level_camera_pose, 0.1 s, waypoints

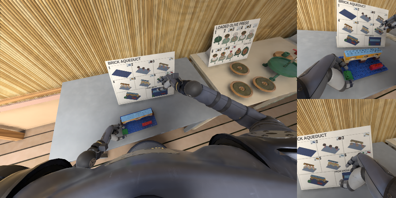R 63 483 375, -69 72 8, 12 0 99, 28, tips 15 17 125, 15 76 126, 6 43 74, -10 40 66, -21 39 60. L -151 614 130, 66 72 21, 30 0 -95, 23, tips 17 -20 124, 16 -70 126, 7 -44 64, -10 -42 56, -22 -42 51. Base. Head -8 60. Camera 1386, 0 87 50, 100 0 0
R516621344431572508512500599028t500500500i500500500m500500500r500500500l500500500 L462654282566572521530500405023t500500500i500500500m500500500r500500500l500500500 B500500500 E500500

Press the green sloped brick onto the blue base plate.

R515621344431572508512500599028r500501499 L462649282566572521530500405024t499500500i499497500m500499507r500502507l500501504 E500496
